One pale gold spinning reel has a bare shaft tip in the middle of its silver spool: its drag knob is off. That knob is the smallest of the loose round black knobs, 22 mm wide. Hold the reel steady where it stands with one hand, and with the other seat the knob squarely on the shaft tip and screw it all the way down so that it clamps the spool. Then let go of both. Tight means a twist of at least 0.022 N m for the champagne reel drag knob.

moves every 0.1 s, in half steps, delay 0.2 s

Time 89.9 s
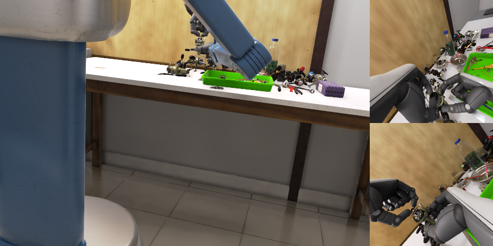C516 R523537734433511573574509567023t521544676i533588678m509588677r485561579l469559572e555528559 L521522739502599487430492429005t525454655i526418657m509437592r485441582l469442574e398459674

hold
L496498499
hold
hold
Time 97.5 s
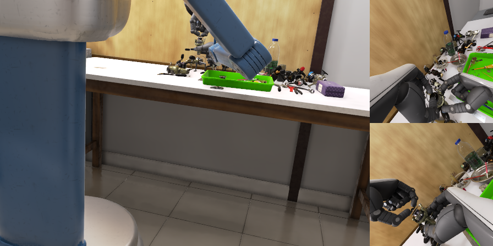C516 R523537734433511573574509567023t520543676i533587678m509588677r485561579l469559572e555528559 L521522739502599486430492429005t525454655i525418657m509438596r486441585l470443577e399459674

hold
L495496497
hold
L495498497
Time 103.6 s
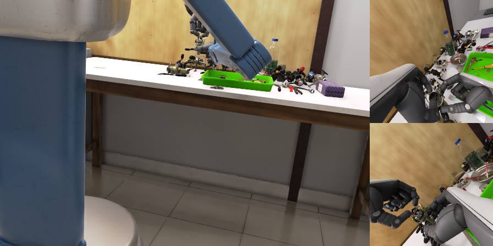C516 R523537734433511573574509567023t521543676i533587678m509588677r485561579l469559572e555528559 L521523739502599486430492429011t525458655i526413657m509438602r486442591l470444582e399460674

Lt500493499i501507499
Lt500492499i501509499m500500502r500500501l501500501
Lt499494499r500500501
Li501505498
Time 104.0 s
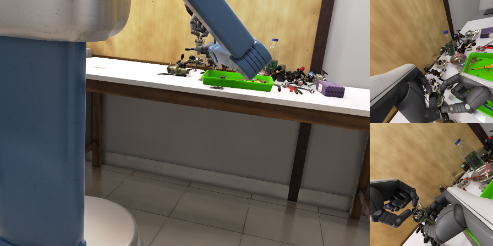C516 R523537734433511573574509567023t521543676i533587678m509588677r485561579l469559572e555528559 L521523738502599487430492429006t526454655i526417656m509437604r486442593l469444584e399460674

Lt497494498i502505497r500500501l500500501
Lt496494498i504506497
Lt495493498i505506498m499500501
Lt496492498i505507498
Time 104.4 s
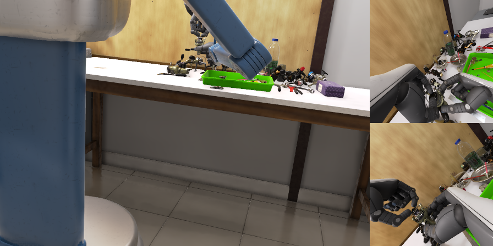C516 R523537734433511573574509567023t521543676i533587678m509588677r485561579l469559572e555528559 L521522739502599487430492429005t523454656i526418657m509437605r486442594l470444585e399460674

Lt496492498i504507498
Lt497491497i503508497
Lt498491497r500500501
Lt498498499i502501499
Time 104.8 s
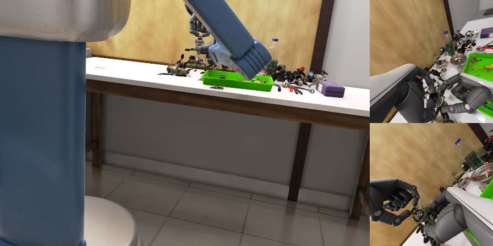C516 R523537734433511573574509567023t521543676i533587678m509588677r485561579l469559572e555528559 L521522738502599487430492429002t516452656i535421658m509437606r486442594l470444585e399460674

Lt497501500i503498500
Lt497502500i503496500
L497498497t501504500i499495500
Lt508506500i493494500
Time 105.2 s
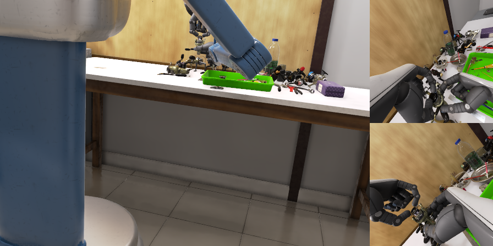C516 R523537734433511573574509567023t521543676i533587678m509587677r485561579l469559572e555528559 L521523739502599487430492429000t511450655i539421657m509437606r486442595l470444585e399460674

Lt513506500i488495500
Lt512504500i489497500
Lt507500499i493501499
Lt503495499i498505499
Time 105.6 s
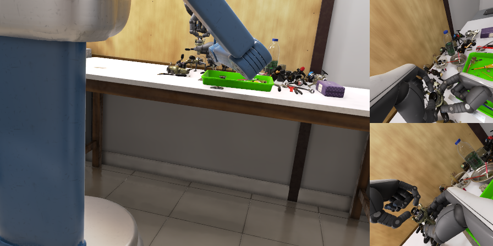C516 R523537734433511573574509567023t521543676i533587678m509587677r485561579l469559572e555528559 L521523738502599486430492429010t521457655i529414657m509437606r486442595l470444585e399460674

Rt504534488 Lt501492499i501508499
Lt499493499i501508499m500499501
hold
Lt498494498i502505498
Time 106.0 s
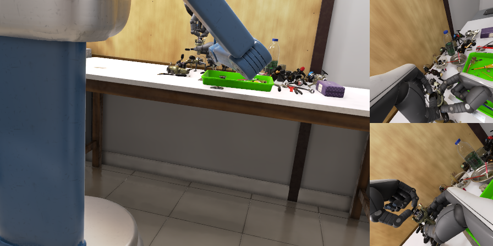C516 R523537734433511573574509567023t521543676i533587678m509588677r485561579l469559572e555528559 L521523738502599487430492429005t526454655i526418657m509437606r486442595l470444585e399460674

Lt497494498i503505498
Lt496493498i504506498
Lt495492497i504506497
Lt495492497i504507497
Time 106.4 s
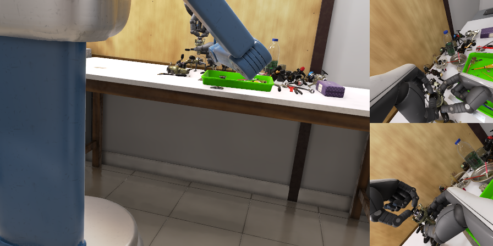C516 R523537734433511573574509567023t521543676i533587678m509588677r485561579l469559572e555528559 L521523738502599487430492429005t522454656i528418657m509436607r486442595l470444585e398460674

Lt496491497i503508497
Lt498491498i502507498
Lt498496499i503502500
Lt497499499i503499500
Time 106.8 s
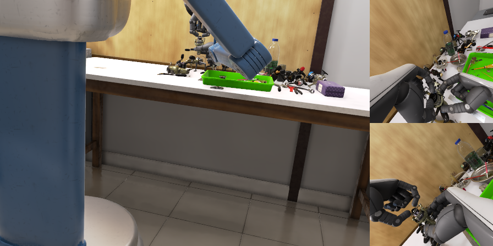C516 R523537734433511573574509567023t521543676i533587678m509588677r485561579l469559572e555528559 L521523738502599487430492429002t514452656i535421657m509436607r486442595l470444585e399460674

Lt497501499i504497500
Lt499503500i501496500
Lt505506500i495494500
Lt511506500i489494500
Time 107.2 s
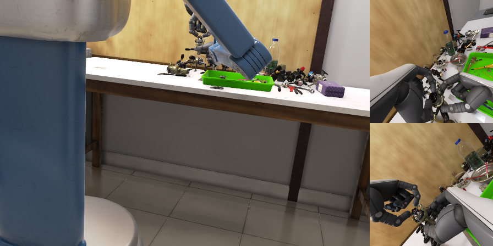C516 R523537734433511573574509567023t520543676i533587678m509588677r485561579l469559572e555528559 L521523739502599487430492429002t510451655i539420657m509436607r486442595l470444585e398460674

Lt513505500i487496500
Lt510501500i492500500
Lt505497499i497504499
Lt502493499i501507499
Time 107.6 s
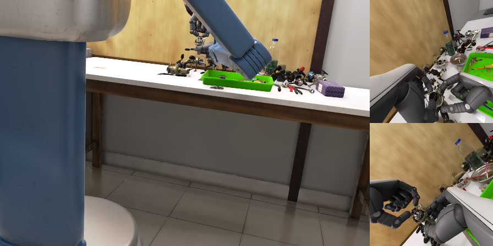C516 R523537734433511573574509567023t520543676i533587678m509588677r485561579l469559572e555528559 L521523738502599487430492429012t523458655i526414657m509436607r486442595l470444585e399460674

Lt500492498i501508498
Lt499494499
Lt498494498i501505498
Lt497494498i502505498
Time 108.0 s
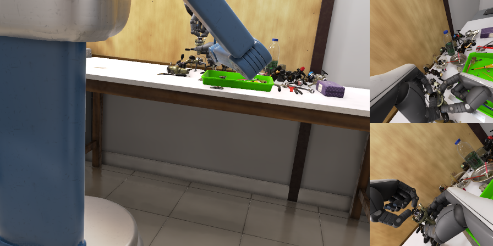C516 R523537734433511573574509567023t521543676i533587678m509588677r485561579l469559572e555528559 L521523738502599487430492429006t526454655i526418657m509437607r486442595l470444585e398460674

Lt496494498i504506498
Lt495493498i504507498
Lt495492498i505507498
Lt496491498i504507498
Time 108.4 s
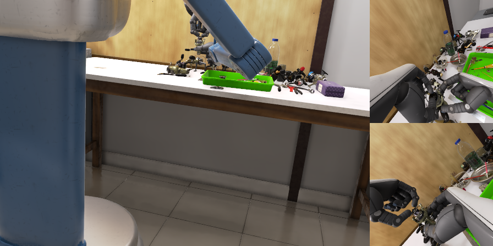C516 R523537734433511573574509567023t521543676i533587678m509588677r485561579l469559572e555528559 L521523738502599487430492429005t521453656i529418657m509436607r486442595l470444585e399460674

Lt498491498i503507498
hold
Lt497498499i502500499
Lt496501499i503497499
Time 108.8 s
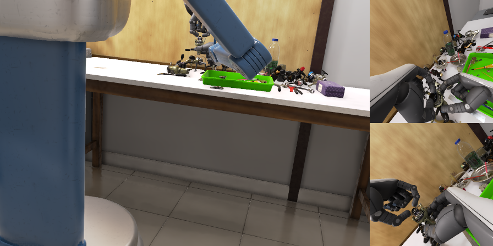C516 R523537734433511573574509566023t521543676i533587678m509588677r485561579l469559572e555528559 L521522738502599487430492429000t514451656i536422658m509436607r486442595l470444585e398460674

Lt498502499
Lt502505499i498495500
Lt509506500i492494500
Lt513506500i488495500
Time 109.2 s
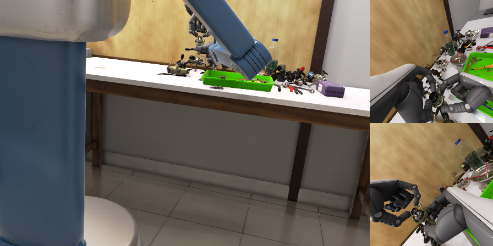C516 R523537734433511573574509567023t520543676i533587678m509588677r485561579l469559572e555528559 L521523739502599487430492429003t510452655i539419657m509436607r486442595l470444585e398460674

Lt512503500i490498500
Lt507499500i495502500
Lt503494499i499506499
Lt501492499i501508499
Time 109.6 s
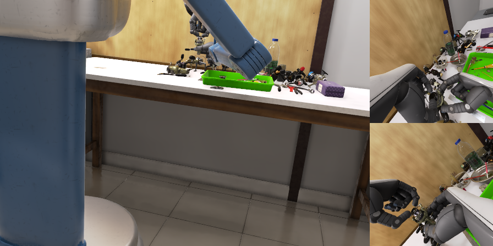C516 R523537734433511573574509567023t520543676i533587678m509588677r485561579l469559572e555528559 L521523738502599487430492429012t525458655i526414657m509436607r486442595l470444585e399460674

Lt499493499i501507499
Rm499486494 Lt498494498
Lt497494498i501505498
Lt497494497i503505497
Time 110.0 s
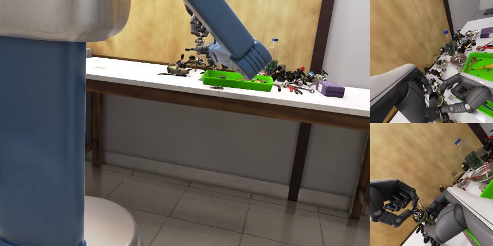C516 R523537734433511573574509567023t521543676i533587678m509588677r485561579l469559572e555528559 L521523738502599487430492429006t525454656i526418657m509437607r486442595l470444585e398460674

Lt495493497i504506497
Lt495492498i505507498
Lt495491498i504507498
Lt497491498i503507498
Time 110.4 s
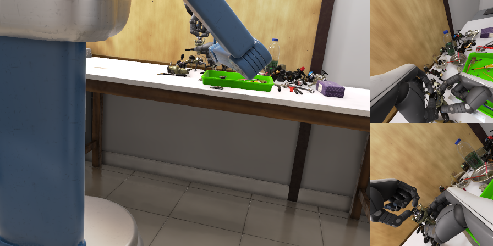C516 R523537734433511573574509567023t520543676i533587678m508588677r485561579l469559572e555528559 L521523738502599487430492429005t520454656i530419657m509436607r486442595l470444585e399460674

Lt499491497i502507497
Lt498497499i503502499
Lt496500499i503499499
Lt496502499i503497500
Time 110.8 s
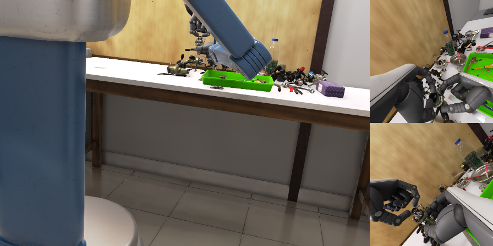C516 R523537734433511573574509566023t520543676i533587678m508588677r485561579l469559572e555528559 L521523738502599487430492429000t513450656i537422657m509436607r486442595l470444585e398460674

Lt500504500i500495501
Lt506506500i494494500
Lt512506500i488494500
Lt513504500i488496500
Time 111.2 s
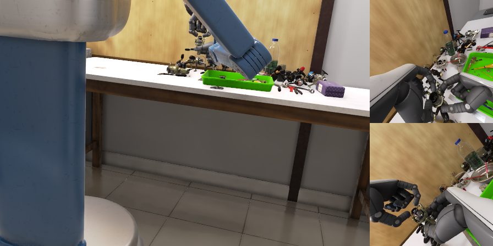C516 R523537734433511573574509567023t520543676i533587678m508588677r485561579l469559572e555528559 L521523739502599487430492429005t511453655i538418657m509436607r486442595l470444585e399460674

Lt509500500i493500500
Lt504496499i498504499
Lt501492499i500508499
Lt501492499i501508499
